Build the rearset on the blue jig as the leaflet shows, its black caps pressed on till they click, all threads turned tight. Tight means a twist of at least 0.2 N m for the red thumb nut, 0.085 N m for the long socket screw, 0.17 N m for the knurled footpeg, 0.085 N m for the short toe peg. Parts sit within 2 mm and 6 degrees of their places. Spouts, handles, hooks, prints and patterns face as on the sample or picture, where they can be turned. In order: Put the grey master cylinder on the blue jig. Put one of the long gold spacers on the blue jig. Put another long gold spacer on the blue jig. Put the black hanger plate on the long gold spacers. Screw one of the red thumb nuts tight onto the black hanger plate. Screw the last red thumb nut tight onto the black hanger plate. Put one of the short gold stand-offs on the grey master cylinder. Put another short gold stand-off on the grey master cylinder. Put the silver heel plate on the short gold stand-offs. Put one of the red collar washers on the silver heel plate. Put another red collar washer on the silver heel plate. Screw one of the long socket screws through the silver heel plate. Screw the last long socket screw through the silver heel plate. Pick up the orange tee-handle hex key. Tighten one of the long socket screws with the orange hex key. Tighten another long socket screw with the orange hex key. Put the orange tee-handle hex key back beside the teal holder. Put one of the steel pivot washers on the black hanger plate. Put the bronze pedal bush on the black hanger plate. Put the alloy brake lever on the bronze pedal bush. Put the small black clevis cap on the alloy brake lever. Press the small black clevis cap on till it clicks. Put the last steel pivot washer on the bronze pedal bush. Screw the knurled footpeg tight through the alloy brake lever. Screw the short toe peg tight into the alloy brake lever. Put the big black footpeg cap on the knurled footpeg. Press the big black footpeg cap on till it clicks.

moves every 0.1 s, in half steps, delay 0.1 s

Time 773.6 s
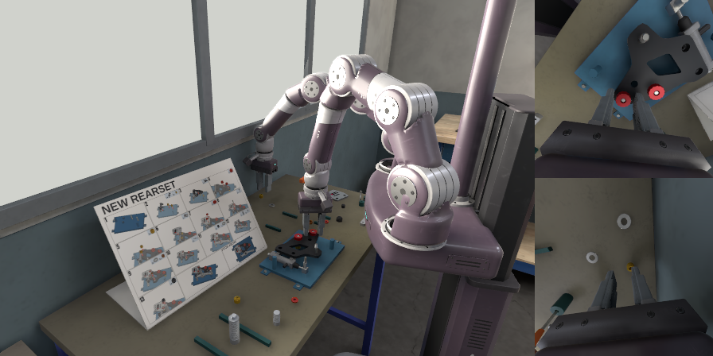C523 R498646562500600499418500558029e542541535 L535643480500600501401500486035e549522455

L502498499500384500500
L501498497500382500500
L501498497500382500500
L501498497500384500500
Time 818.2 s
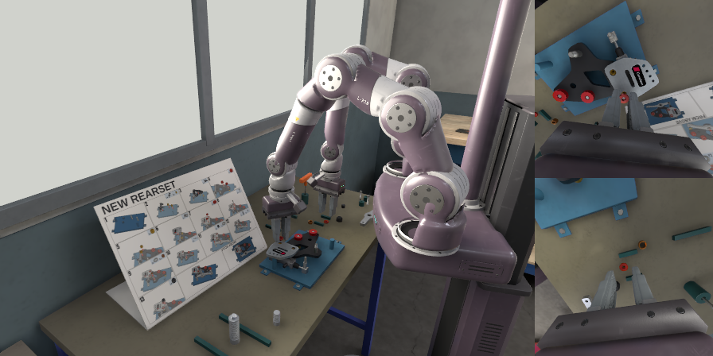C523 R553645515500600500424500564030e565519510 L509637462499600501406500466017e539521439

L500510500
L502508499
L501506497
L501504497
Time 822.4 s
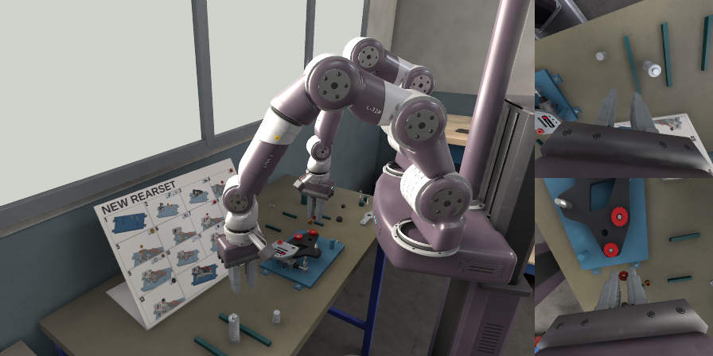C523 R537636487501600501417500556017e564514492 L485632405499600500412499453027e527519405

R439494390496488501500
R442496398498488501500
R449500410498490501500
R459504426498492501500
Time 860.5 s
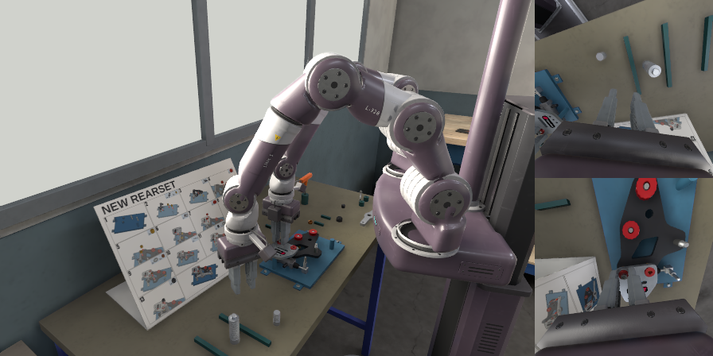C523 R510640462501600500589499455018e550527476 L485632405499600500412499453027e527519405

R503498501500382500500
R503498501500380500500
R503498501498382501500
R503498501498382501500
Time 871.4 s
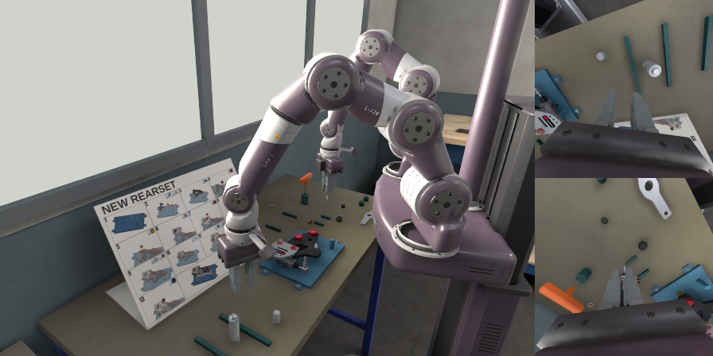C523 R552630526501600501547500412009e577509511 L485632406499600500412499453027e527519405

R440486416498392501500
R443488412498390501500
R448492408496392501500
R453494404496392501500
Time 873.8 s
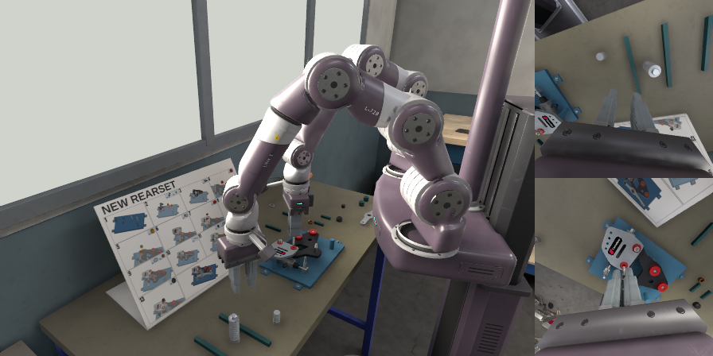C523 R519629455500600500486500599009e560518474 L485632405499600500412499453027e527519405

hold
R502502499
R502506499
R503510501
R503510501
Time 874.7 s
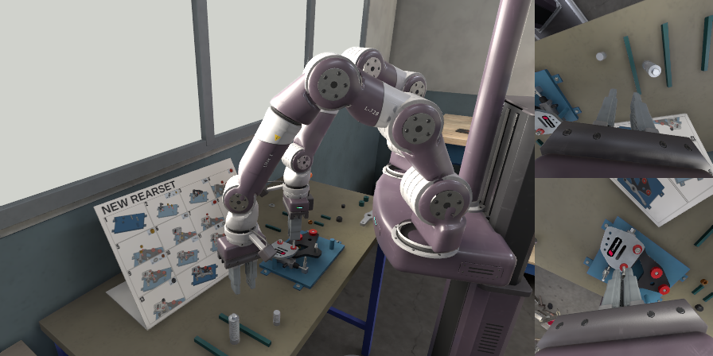C523 R519633455500600500486500599009e558519473 L485632405499600500412499453027e527519405

R503510501
R503508501
R501508502
R501510502500498500500
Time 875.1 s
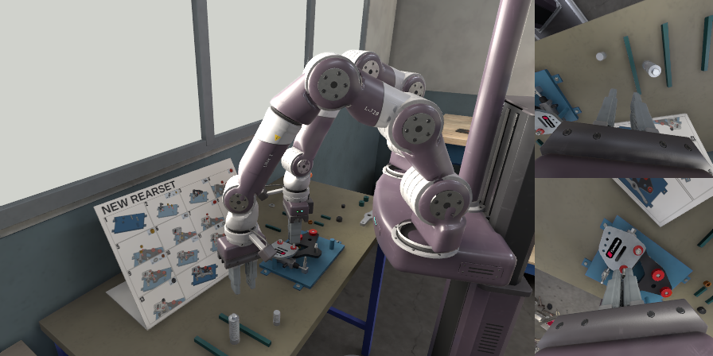C523 R519635455500600500486500599009e557521473 L485632405499600500412499453027e527519405

R503510501
R503508501
R503508501
R503506501
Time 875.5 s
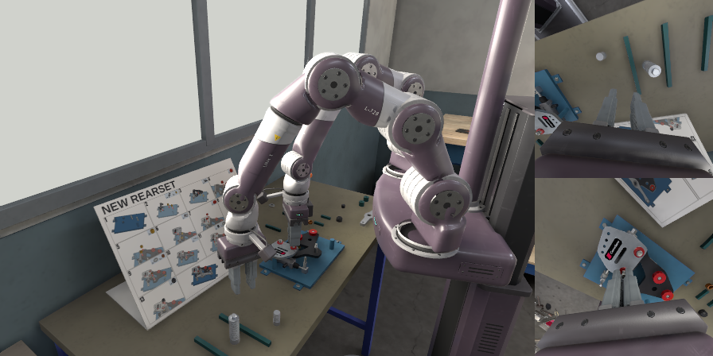C523 R519637455501600500485500599009e556523472 L485632405499600500412499453027e527519405

R503504501
R503502501
hold
hold
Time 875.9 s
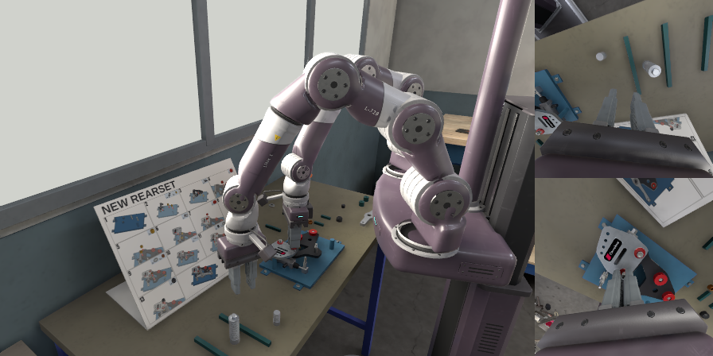C523 R519639455500600500485500599009e555523472 L485632405499600500412499453027e527519405

R503500501500550500500
R503500501500600500500
R503500501500616500500
R503500501500618500500
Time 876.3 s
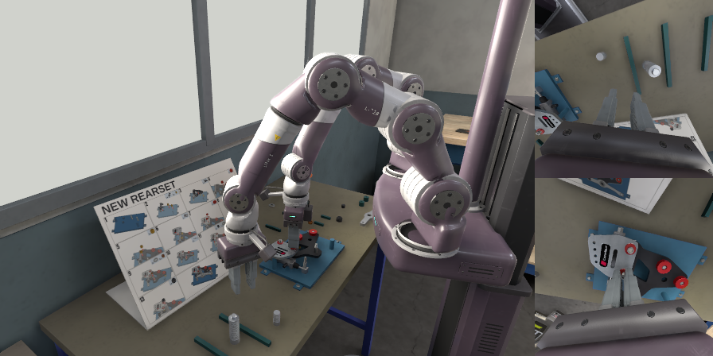C523 R519639455500600500531500595009e555523472 L485632405499600500412499453027e527519405

R503500501500620500500
R503500501500618500500
R503500501500616500500
R504500500500618500500
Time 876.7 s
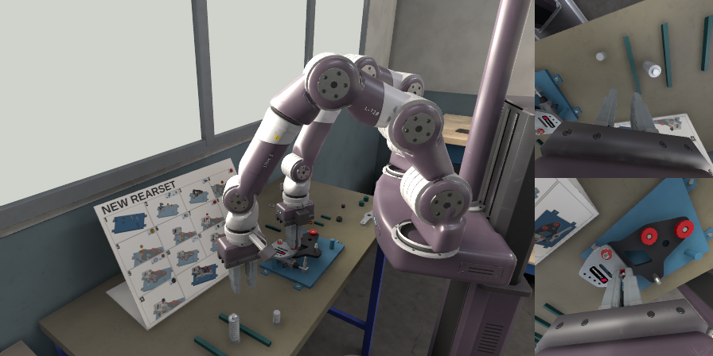C523 R519639455500600500594500535009e555523472 L485632405499600500412499453027e527519405

R504500500500618500500
R504500500500620500500
R504500500500620500500
R504500500500618500500
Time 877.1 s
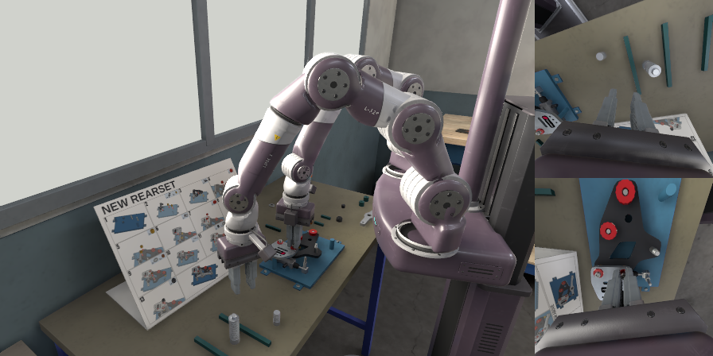C523 R519639455500600500586500449009e555523472 L485632405499600500412499453027e527519405

R504500499500618500500
R502500499498618501500
R502500499498618501500
R502500499498618501500
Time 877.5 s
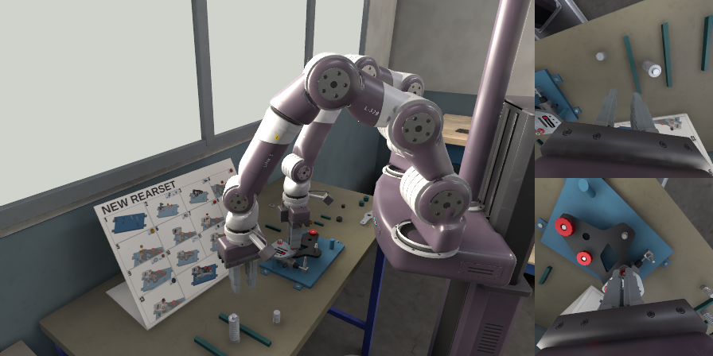C523 R519639455500600500515500401009e555523472 L485632405499600500412499453027e527519405

R502500499498618501500
R502500499498618501500
R502500499498618501500
R502500499498618501500
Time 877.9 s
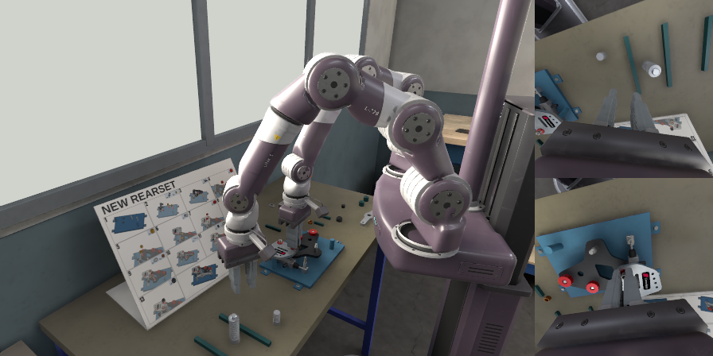C523 R519639455500600500433500426009e555523472 L485632405499600500412499453027e527519405

R502500499500618500500
R503500501500620500500
R503500501498618501500
R503500501498618501500
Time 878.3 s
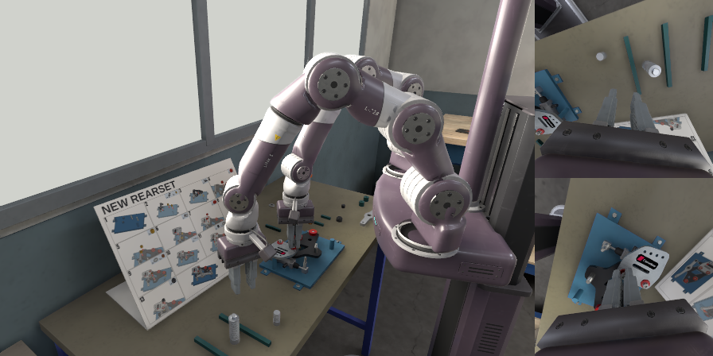C523 R519639455501600500400501506009e555524472 L485632405499600500412499453027e527519405

R503500501500618500500
R503500501500610500500
R503500501500570500500
R503500501500524500500
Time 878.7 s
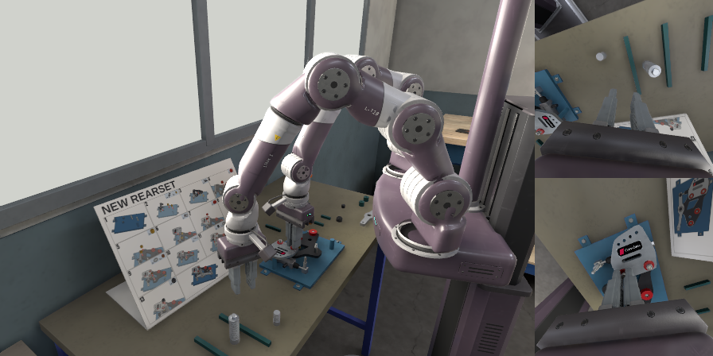C523 R519639455500600500436501576009e555524472 L485632405499600500412499453027e527519405

R503500501500504500500
hold
R503500501500500500510
hold
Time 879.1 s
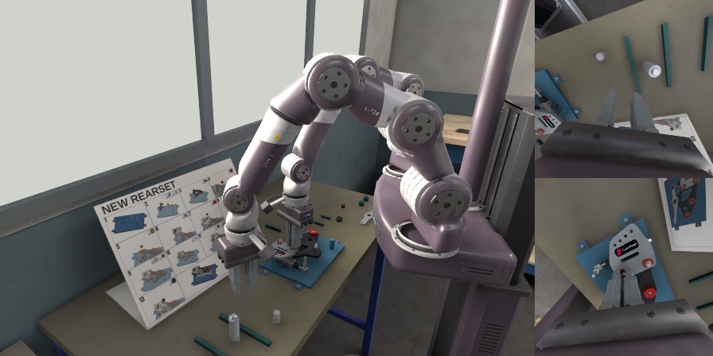C523 R519639455501600500440501580009e555524472 L485632405499600500412499453027e527519405

hold
hold
R501498502500492500500
R501498502500450500500
R503498501500406500500
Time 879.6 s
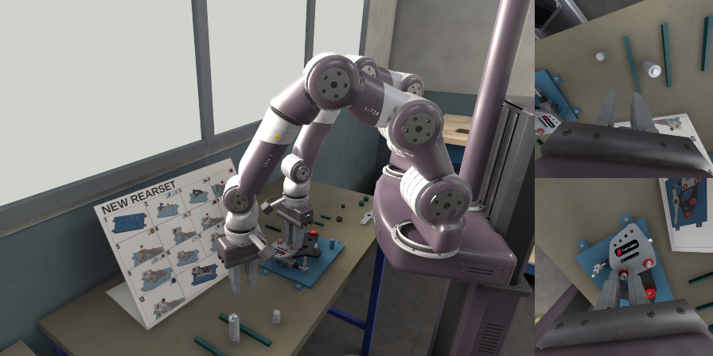C523 R519639455501600500438501578019e555524472 L485632405499600500412499453027e527519405

R503498501500384500500
R503498501498382501500
R503498501498382501500
R503498501500382500500
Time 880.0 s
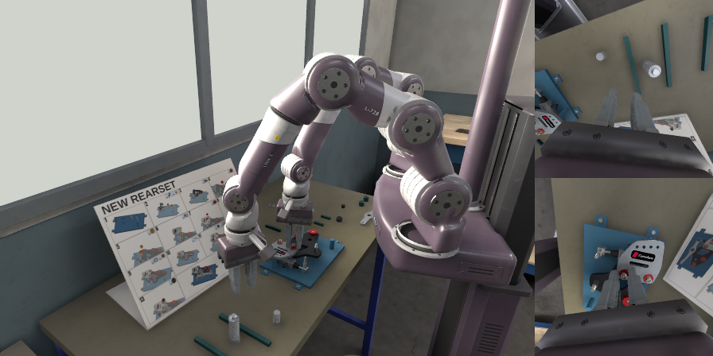C523 R519639455501600500401501512019e555524472 L485632405499600500412499453027e527519405

R503498501500380500500
R503498501500382500500
R503498501500382500500
R503498501500382500500
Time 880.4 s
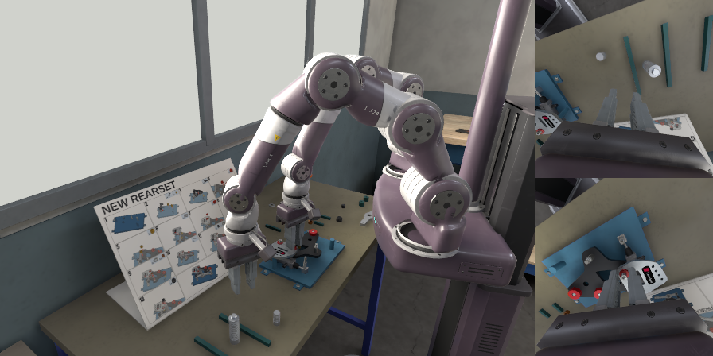C523 R519639455501600500428500430019e555524472 L485632405499600500412499453027e527519405

R503498501500380500500
R503500501500382500500
R501500502500380500500
R501498502500382500500
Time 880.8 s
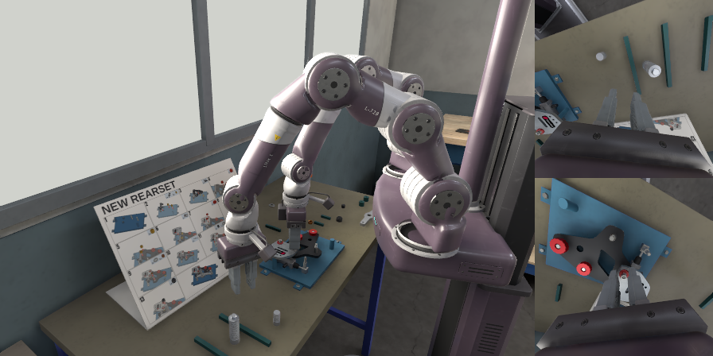C523 R519639455501600500509500400019e555524472 L485632405499600500412499453027e527519405

R503498501500382500500
R503498501500382500500
R503498501500382500500
R503498501500382500500
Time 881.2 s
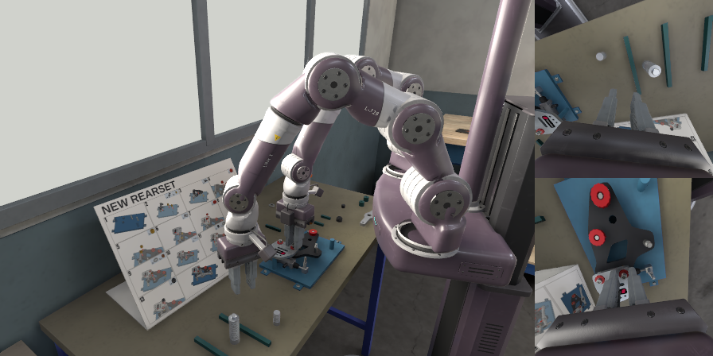C523 R519639455501600500583500444019e555524472 L485632405499600500412499453027e527519405

R503498501500382500500
R503498501500380500500
R503498501500382500500
R503498501498382501500
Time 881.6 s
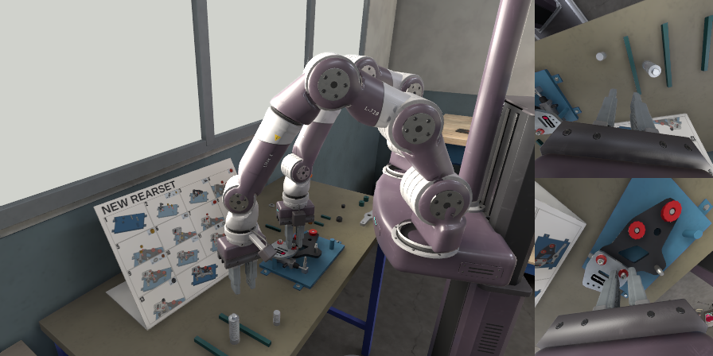C523 R519639455501600500596499529019e555524472 L485632405499600500412499453027e527519405

R503498501498382501500
R503498501500380500500
R501498502500380500500
R500498500500388500482
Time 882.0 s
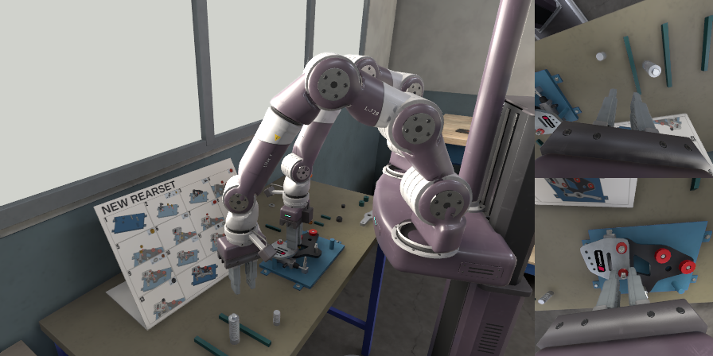C523 R519639455501600500538500592019e555524472 L485632405499600500412499453027e527519405

R503500501498430501500
hold
hold
R503500501500508500500
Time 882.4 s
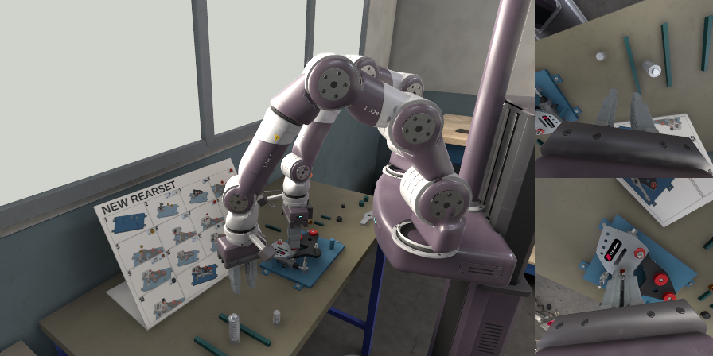C523 R519639455501600499485501599009e555523472 L485632405499600500412499453027e527519405

R503500501500550500500
R503500501500594500500
R503500501500614500500
R503500501500618500500
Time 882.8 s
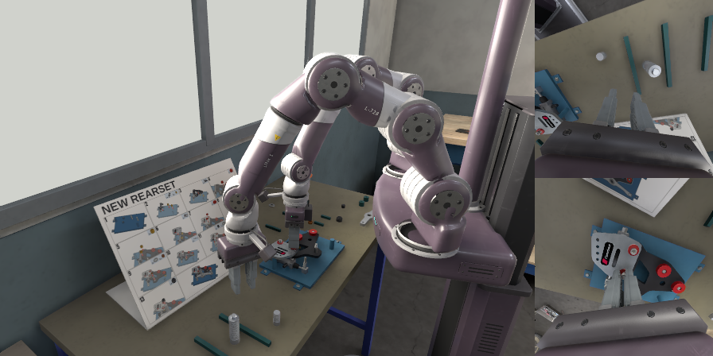C523 R519639455501600499521500598009e555523472 L485632405499600500412499453027e527519405

R503500501500620500500
R503500501502620499500
R503500501500618500500
R503500501500618500500
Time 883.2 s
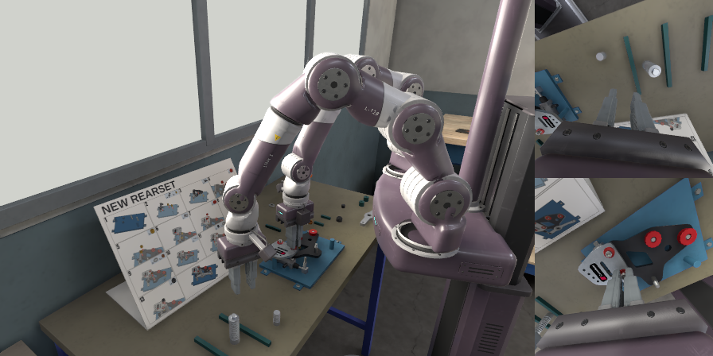C523 R519639455500600500589500545009e555523472 L485632405499600500412499453027e527519405

R503500501500618500500
R503500501500618500500
R503500501500620500500
R503500501500618500500
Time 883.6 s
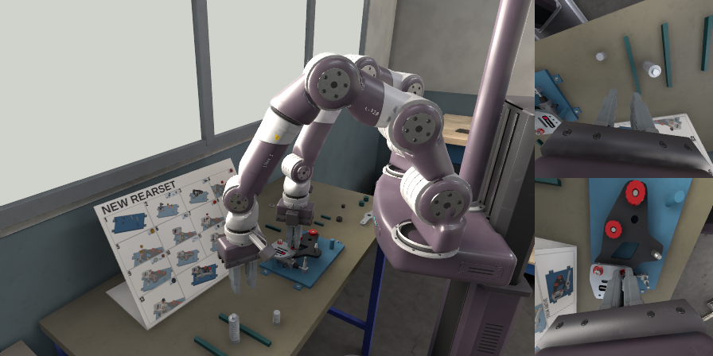C523 R519639455500600500591500459009e555523472 L485632405499600500412499453027e527519405

R503500501500618500500
R503500501498618501500
R503500501498618501500
R503500501500620500500
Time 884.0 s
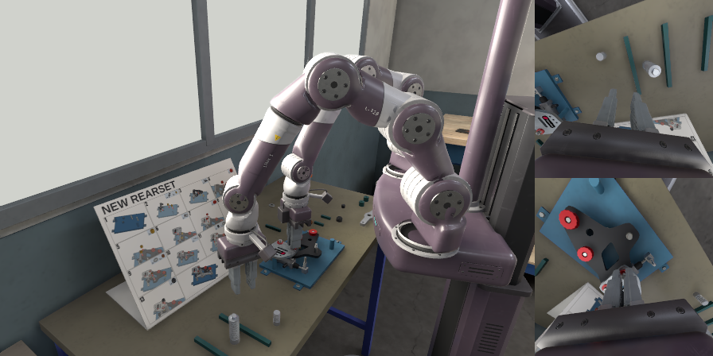C523 R519639455500600500527500404009e555523472 L485632405499600500412499453027e527519405

R503500501500620500500
R503500501500620500500
R503500501500618500500
R503500501500618500500
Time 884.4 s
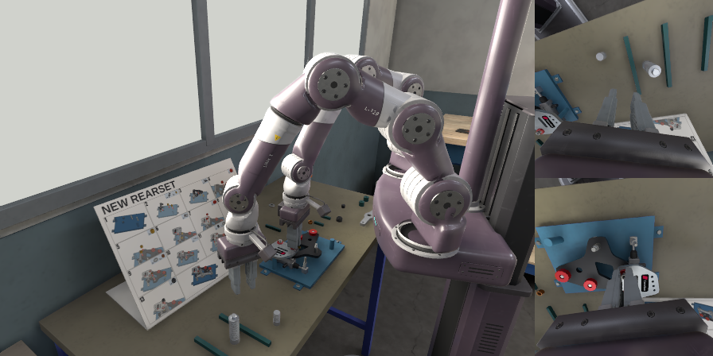C523 R519639455501600500441500419009e555524472 L485632405499600500412499453027e527519405

R503500501500618500500
R503500501500618500500
R503500501500620500500
R503500501500618500500
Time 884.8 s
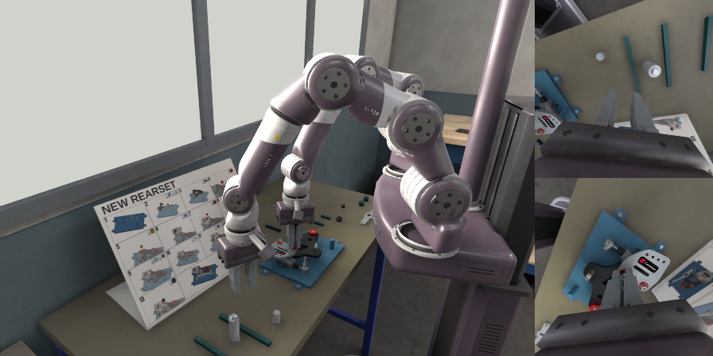C523 R519639455501600500400501494009e555524472 L485632405499600500412499453027e527519405

R503500501500618500500
R503500501500612500500
R503500501500568500500
R503500501500526500500
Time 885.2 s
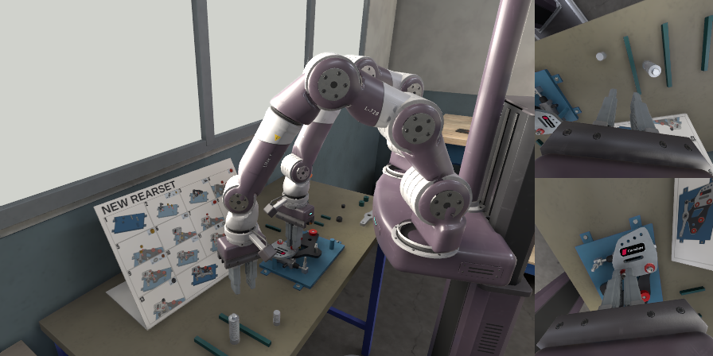C523 R519639455501600500431501572009e555524472 L485632405499600500412499453027e527519405

hold
hold
R503500501500498500510
R503500501500498500509
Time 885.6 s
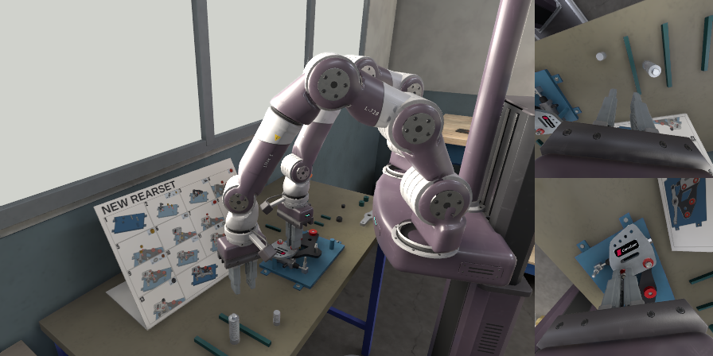C523 R519639455501600500440501580009e555524472 L485632405499600500412499453027e527519405

R503498501
hold
R503498501500492500500
R503498501500450500500
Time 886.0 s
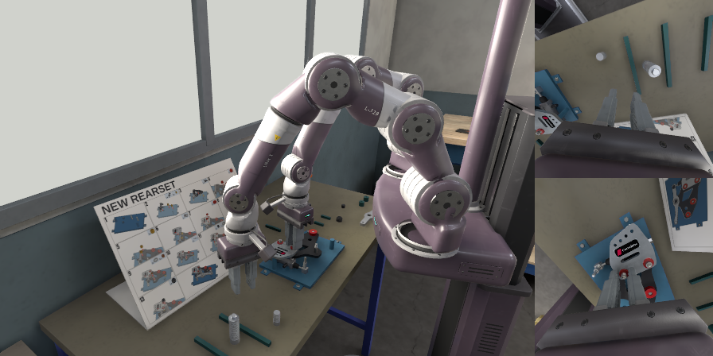C523 R519639455501600500439501579018e555524472 L485632405499600500412499453027e527519405

R501498502501406502500
R501498502498386501500
R503498501500384500500
R503498501500382500500
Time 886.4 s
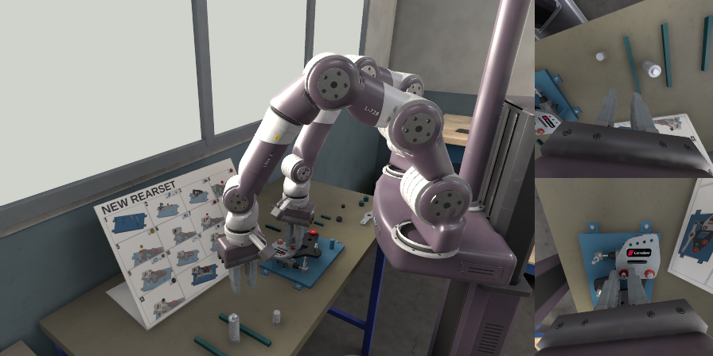C523 R519639455501600500406501533018e555524472 L485632405499600500412499453027e527519405

R503498501500380500500
R503500501500380500500
R503500501500382500500
R503498501500382500500
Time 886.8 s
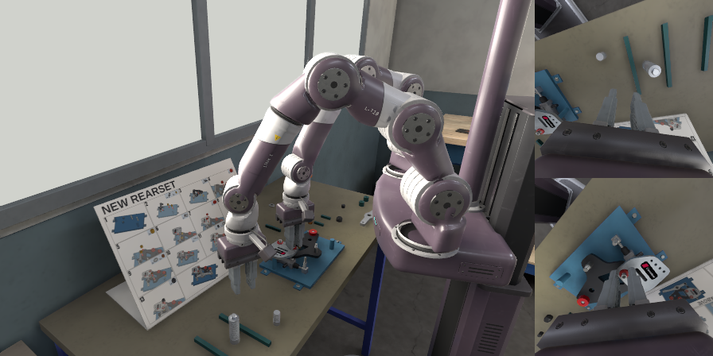C523 R519639455500600500415500447018e555524472 L485632405499600500412499453027e527519405

R503498501500382500500
R503498501500382500500
R503498501500382500500
R501498502500380500500
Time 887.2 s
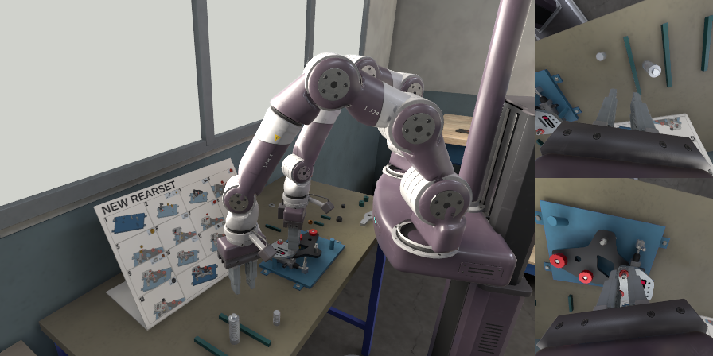C523 R519639455500600500486500401018e555524472 L485632405499600500412499453027e527519405

R501498502500380500500
R503498501500382500500
R503498501500382500500
R503498501500380500500
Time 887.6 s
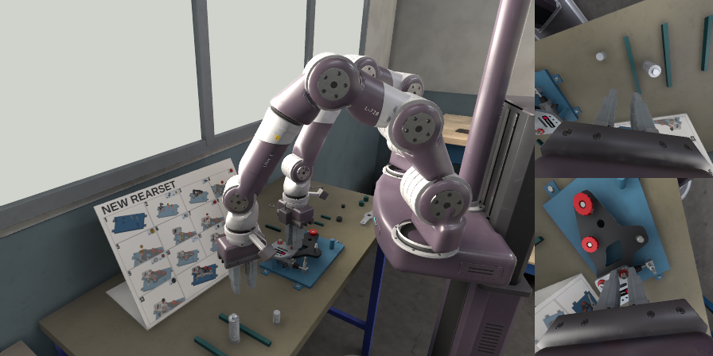C523 R519639455500600500568500427018e555524472 L485632405499600500412499453027e527519405

R503500501500382500500
R503500501500382500500
R503498501500380500500
R501498502500382500500
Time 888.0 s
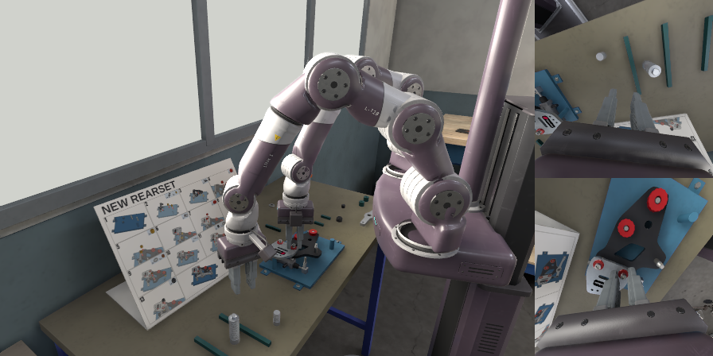C523 R519639455501600500600499508018e555524472 L485632405499600500412499453027e527519405

R501498502501382502500
R503498501499382503500
R503498501500380500500
R503498501500382500500
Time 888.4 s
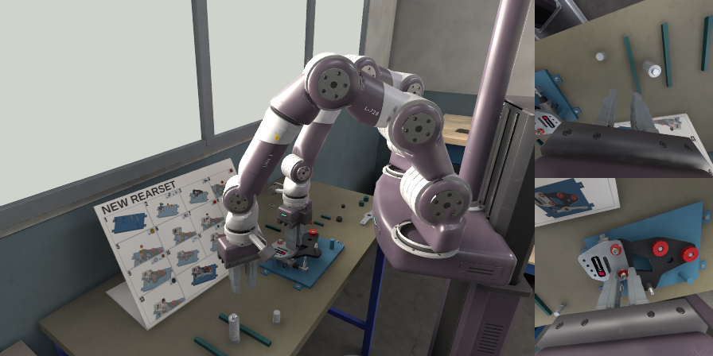C523 R519639455500600500557500582018e555524472 L485632405499600500412499453027e527519405

R503498501500390500482
R503500501500430500500
R503500501500474500500
hold
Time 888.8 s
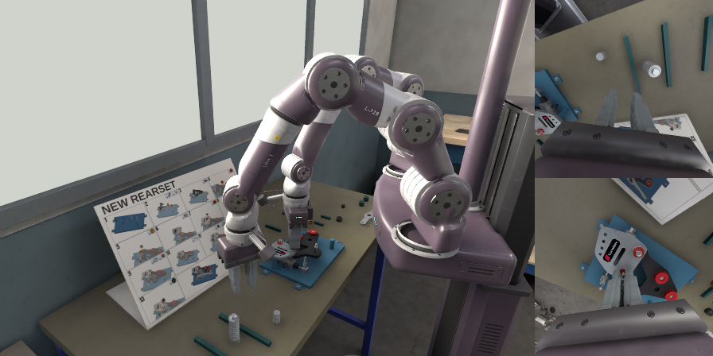C523 R519639455501600500487500599009e555524472 L485632405499600500412499453027e527519405

R503500501500510500500
R503500501500550500500
R503500501500594500500
R503500501500614500500
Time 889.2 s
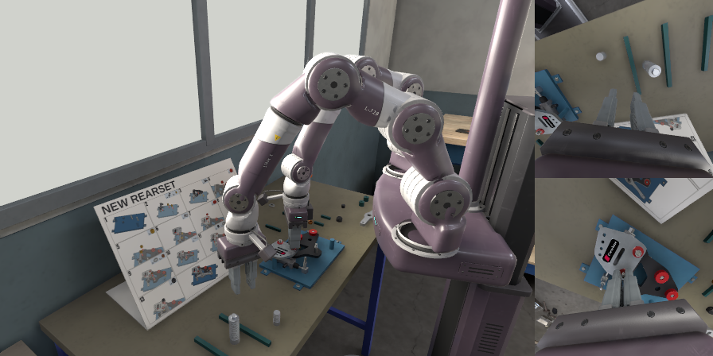C523 R519639455501600500500500600009e555524472 L485632405499600500412499453027e527519405

R503500501500618500500
R503500501500618500500
R503500501500618500500
R503500501500618500500
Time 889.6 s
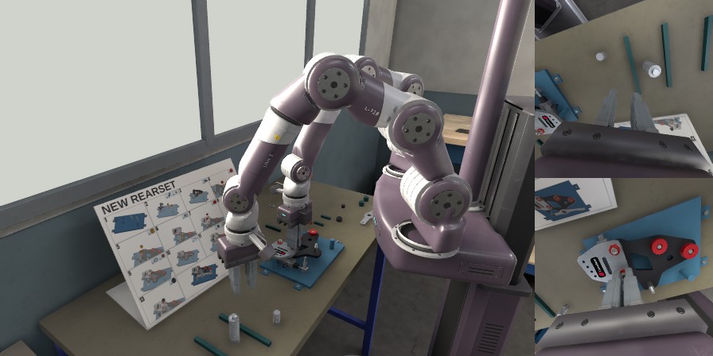C523 R519639455501600500577500564009e555524472 L485632405499600500412499453027e527519405

R503500501500618500500
R503500501500618500500
R503500501500620500500
R503500501500620500500
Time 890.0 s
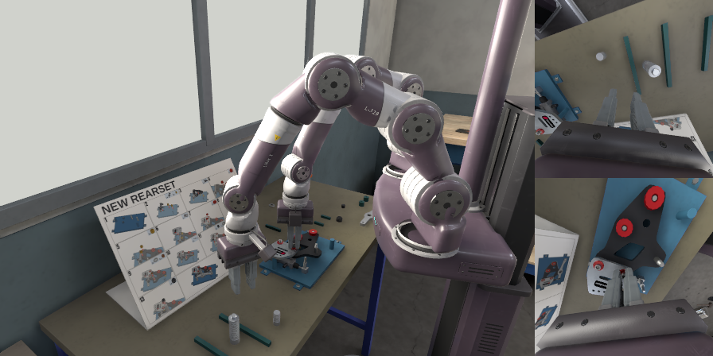C523 R519639455501600500598499481009e555524472 L485632405499600500412499453027e527519405

R503500501500618500500
R503500501500618500500
R503500501500618500500
R503500501500618500500
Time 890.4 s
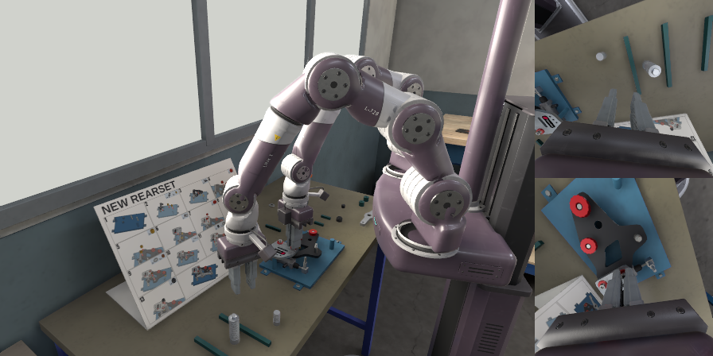C523 R519639455500600500547500412009e555524472 L485632405499600500412499453027e527519405

R503500501500618500500
R503500501500618500500
R503500501500620500500
R503500501500620500500
